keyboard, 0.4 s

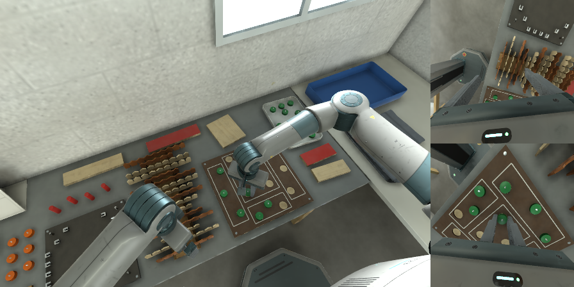R 103 849 311, 9 99 -4, -90 10 43, 28. L -128 662 117, 0 100 0, -76 0 65, 128. Base. Camera 880, -2 85 53, 100 3 0

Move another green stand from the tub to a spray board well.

R> a1 f4 s1 i1 j2 x10
